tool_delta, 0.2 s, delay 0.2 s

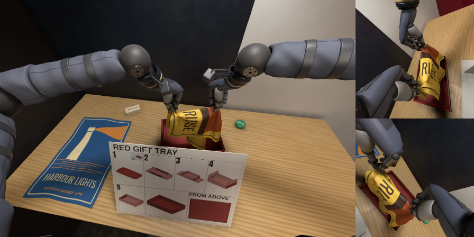R 137 368 376, 5 98 -17, -31 17 94, 0, tips 15 38 125, 21 53 126, 3 51 127, -13 47 122, -28 49 109. L -22 367 368, -6 100 -5, -79 -8 -61, 0, tips 16 -40 125, 24 -54 127, 4 -51 125, -13 -47 122, -28 -49 109. Base. Head 0 49. Camera 1441, 0 75 66, 100 0 0

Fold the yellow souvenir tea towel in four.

R483512436491500503500t503532484i498481492m501489494r500501500l500501500 L482483437509500500500t503468484i495520491m501508496r500500500l500500500 B500500500 E500501
